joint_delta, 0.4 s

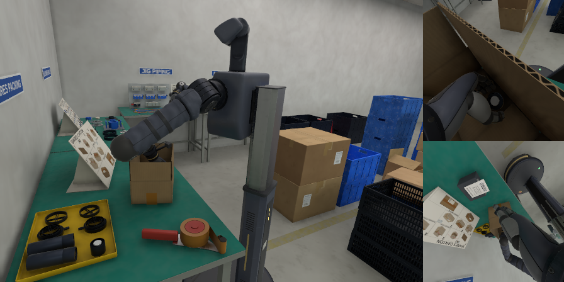R joints 54 21 -18 70 84 -104 145, 621 -112 359, 20 97 -10, -41 -1 -91, 30, tips 56 104 74, 27 144 97, 4 153 102, -18 145 98, -40 121 88. L joints 38 52 -74 109 74 -59 -10, 330 154 58, -40 12 -91, -36 89 28, 58, tips 15 -10 124, 21 -83 126, 4 -83 126, -13 -83 122, -28 -85 110. Torso joints 815. Base. Camera -443 957 625, 51 -81 -30, -84 -55 5

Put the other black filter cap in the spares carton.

R500500500499500500499499t500500500i501499501m500499501r500500500l499503496 L587547539616574406572499t500500500i500501500m500500500r500500500l500500500 B500500500
